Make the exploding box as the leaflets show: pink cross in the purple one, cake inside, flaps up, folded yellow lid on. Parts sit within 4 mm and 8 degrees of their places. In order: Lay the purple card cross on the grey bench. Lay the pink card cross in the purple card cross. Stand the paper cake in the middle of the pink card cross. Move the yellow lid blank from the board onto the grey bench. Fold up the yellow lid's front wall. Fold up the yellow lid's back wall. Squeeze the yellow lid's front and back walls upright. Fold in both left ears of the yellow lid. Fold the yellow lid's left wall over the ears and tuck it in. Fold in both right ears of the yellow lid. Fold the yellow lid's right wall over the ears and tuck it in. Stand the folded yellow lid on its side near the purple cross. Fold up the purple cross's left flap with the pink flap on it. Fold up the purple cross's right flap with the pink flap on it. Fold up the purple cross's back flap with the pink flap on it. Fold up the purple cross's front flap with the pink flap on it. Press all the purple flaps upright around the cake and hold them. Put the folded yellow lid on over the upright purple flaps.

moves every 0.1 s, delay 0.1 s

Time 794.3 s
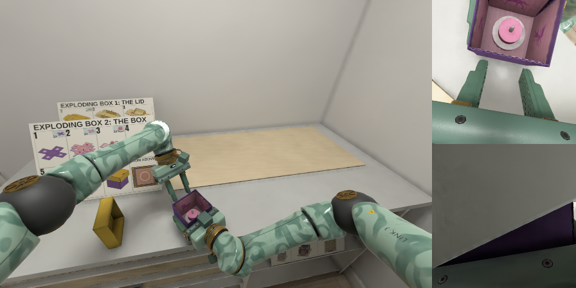C534 R476625335433517573426500432090e577583303 L471615342529590468426500432048e432558291

L489467499501498500540
L482461493503489498531
L474461489504480494500e429484480
L465465484504475491500e422488467
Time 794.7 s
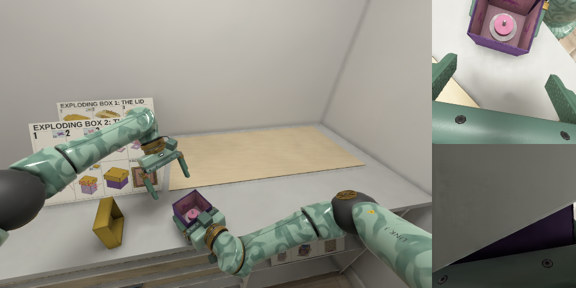C534 R476625335433517573426500432090e577583303 L464600340537590478438506422109e412551286

L457470479503472488500e423496455
L451476477501471485500
L447484475499471484500
L446493474497473482500
